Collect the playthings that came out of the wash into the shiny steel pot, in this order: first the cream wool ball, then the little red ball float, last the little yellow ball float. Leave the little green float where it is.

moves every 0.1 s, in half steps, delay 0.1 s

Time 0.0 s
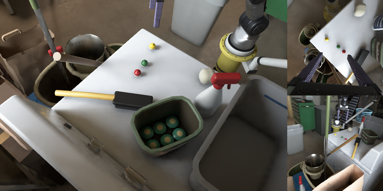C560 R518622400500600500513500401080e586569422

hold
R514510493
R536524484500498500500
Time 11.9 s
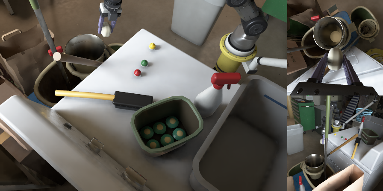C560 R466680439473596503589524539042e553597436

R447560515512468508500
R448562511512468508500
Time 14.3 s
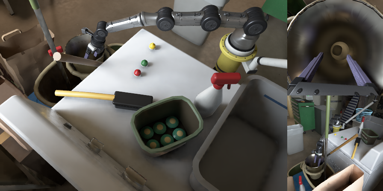C560 R441737446462592504556519581076e534658440

hold
R502472492
R505440485500500500496
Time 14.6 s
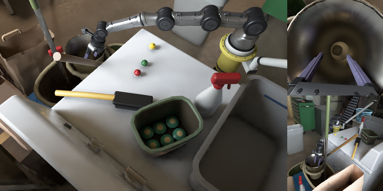C560 R441737446462593504556519581076e534658440

R507414481
R512404479501500498496
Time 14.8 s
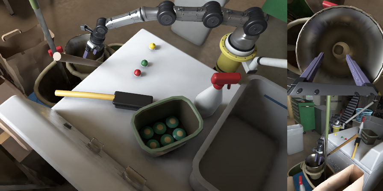C560 R442726444462592504556520581072e534644439

R514394476499502497500
R516396470497506496496
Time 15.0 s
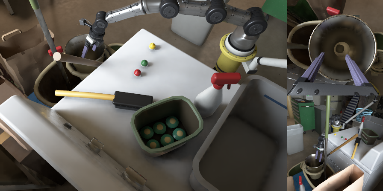C560 R442717442462592504556519581068e535639438

R526402464494514493500
R536406457492520489496
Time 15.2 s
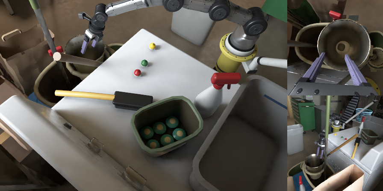C560 R444706438463593504559520579064e537629436

R541410451490522489500
R547416447491522487496
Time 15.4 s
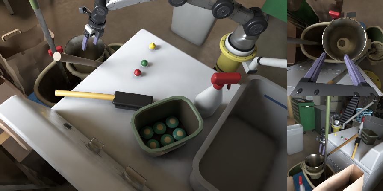C560 R450693432468595503567520571060e541618432

R553422443493522488500
R556424442493524488497
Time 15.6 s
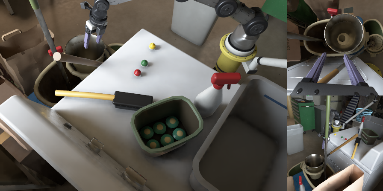C560 R456685426473596503574519565056e544611429

R560430438493524488500
R564436435493522488500
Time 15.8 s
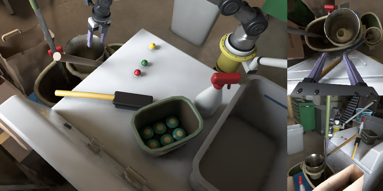C560 R460679421476597503579518559053e546607428

R569444433494522488500
R572450432494524488500
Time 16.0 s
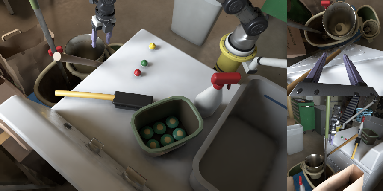C560 R468672414480598502584516552053e550601424

R575458429495524487500
R578466429495524487500
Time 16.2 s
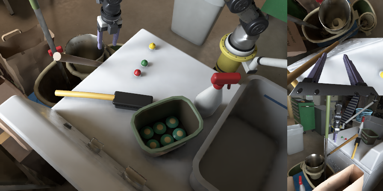C560 R478666404486599502590512541053e557593419

R583478428495522487500
R583488428497522488500
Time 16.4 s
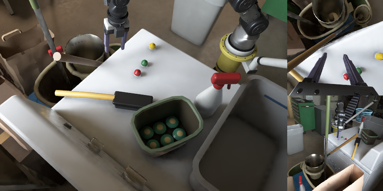C560 R487663396490600501594509533053e562589416

R581498432497522488500
R574504438496520489500
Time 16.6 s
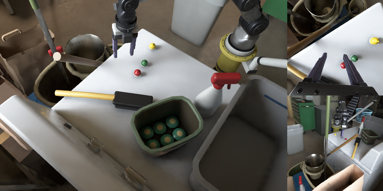C560 R493663390494600501596506527053e564587414

R559508450497516492500
R544510463499512493500
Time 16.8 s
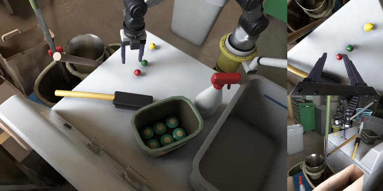C560 R501663384497600500598503520053e568585412

R525508481500508496500
R508502493
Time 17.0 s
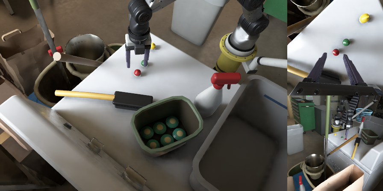C560 R506664380499600500599501515053e570584410

R500500500
hold
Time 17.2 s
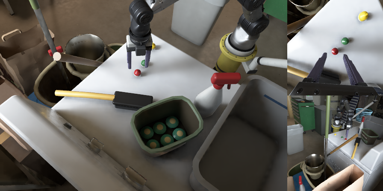C560 R506664380500600500599500515053e570584409

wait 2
R500518500
R498536499
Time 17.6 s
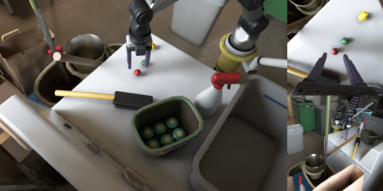C560 R506664380500600500599500515053e570584410

R500546500
R500546500
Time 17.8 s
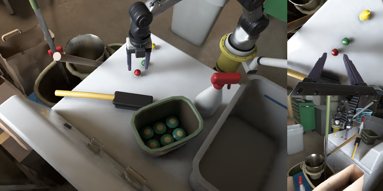C560 R505668380500600500599500515053e569585409

R500538500
R500528500
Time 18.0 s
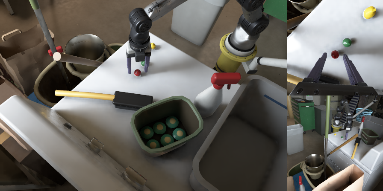C560 R506673380500600500599500515053e568586409

R500514500
hold
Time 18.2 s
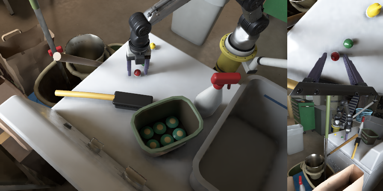C560 R506676380500600500599500515053e567587408

R500500500
R500500500500500500460
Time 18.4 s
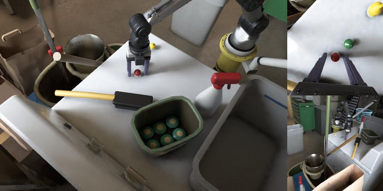C560 R505677380500600500599500515053e567587408

R500500500500500500460
R500500500500500500460
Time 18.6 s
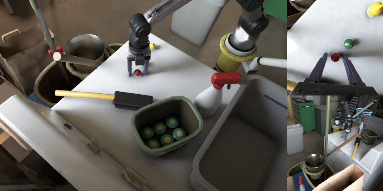C560 R505677380500600500599500515041e567587408

R500500500500500500466
hold
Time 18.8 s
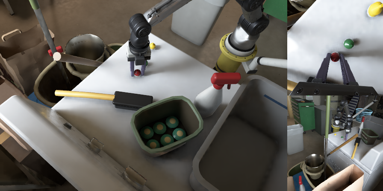C560 R505677380500600500599500515029e567587408

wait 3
R484480510500498500500
R466460521501496503500
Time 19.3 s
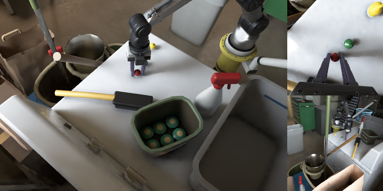C560 R505677380500600500599500515029e567587408

R442456534500490509500
R425464546500486513500
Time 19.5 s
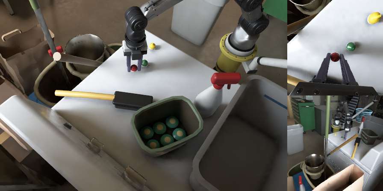C560 R500672383498600500598502517029e566588410

R415476559502484514500
R411488562504484515500
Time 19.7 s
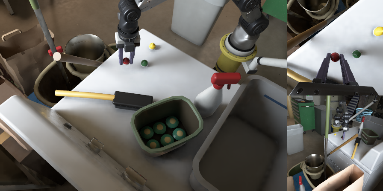C560 R492668389493600500597507523029e564589412

R412502565505484518500
R416514566505482518500
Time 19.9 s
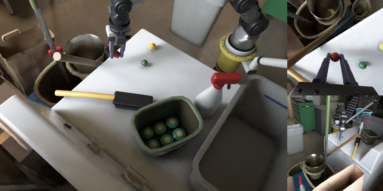C560 R482667396487599501595512529029e560592415

R421524569506482516500
R425534569506484516500
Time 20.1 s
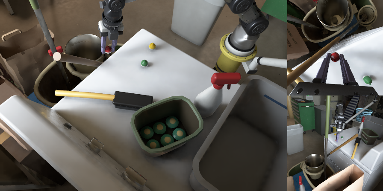C560 R473669403481598502592517536029e556595418

R428544568506484516500
R433552568506484516500
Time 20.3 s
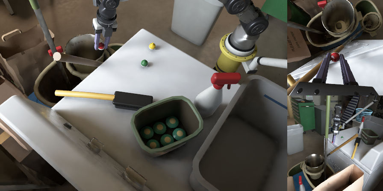C560 R463675413474597503587522543029e550602423

R440558567506484516500
R445564565508486517500
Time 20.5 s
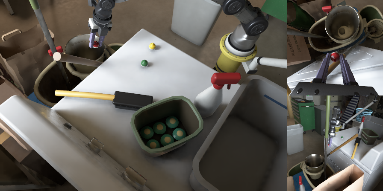C560 R456681420469595503583526549029e547607426

R451570561508486517500
R457574559508484517500
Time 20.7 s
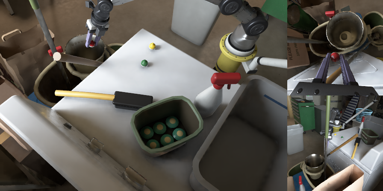C560 R451689427463593504579529554029e544611430

R463576555508484515500
R467578551509486513500
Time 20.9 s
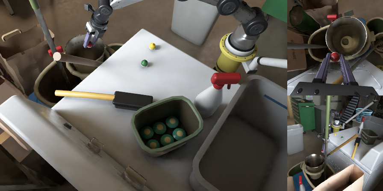C560 R447695432459591504575531559029e543614431

R474570541507488512500
R483558532506492512500
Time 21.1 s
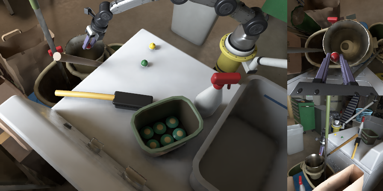C560 R443705438454588505569533564029e540622435

R490532515503496508500
R497512505501498503500
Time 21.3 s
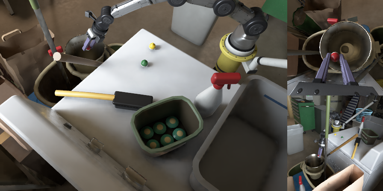C560 R442709440451587505567534566029e539624436

hold
hold
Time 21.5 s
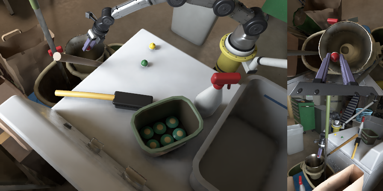C560 R442709440450587505566534566029e539624436

R493528510e488520506
R485560522
